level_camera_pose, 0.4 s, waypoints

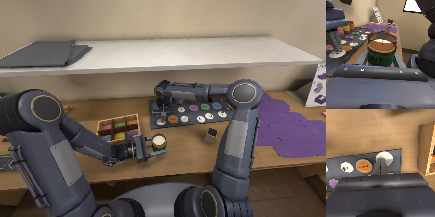R 0 562 438, -1 100 -3, -100 -1 -9, 0. L -10 532 266, 95 14 28, 28 0 -96, 66. Base. Head -8 46. Camera 635, 0 73 69, 100 0 0
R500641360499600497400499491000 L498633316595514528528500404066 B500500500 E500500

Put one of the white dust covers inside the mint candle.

R511626340498599489400498504000 L498633316595514528528500404056 E501500
